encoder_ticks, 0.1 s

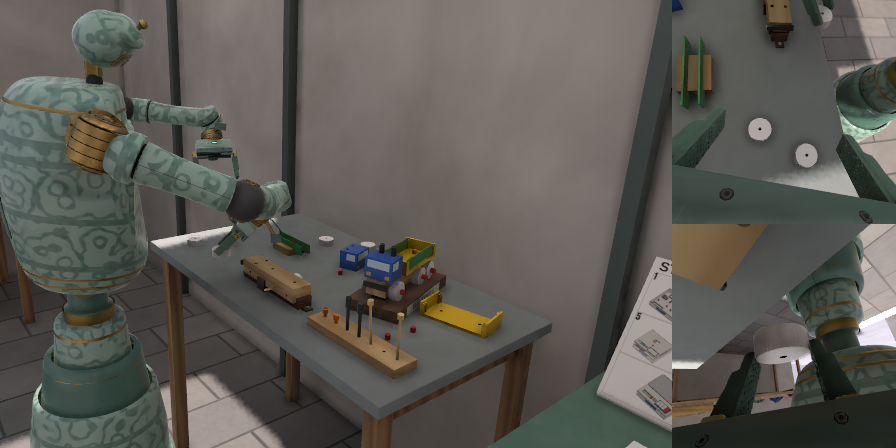R joints 73 14 -91 78 146 -102 -69, 347 6 100, -66 26 -71, -36 -93 0, 49. L joints 65 82 -65 107 147 -84 -49, 399 322 225, 0 -64 -77, -100 0 0, 110. Torso joints 355. Base. Camera 73 -1478 658, 36 88 -31, 93 -37 4
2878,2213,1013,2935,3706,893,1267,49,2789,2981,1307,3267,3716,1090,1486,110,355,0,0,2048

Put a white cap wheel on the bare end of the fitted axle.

2878,2209,1013,2929,3708,890,1266,39,2789,2979,1307,3263,3717,1088,1485,110,355,-19,-3,1996
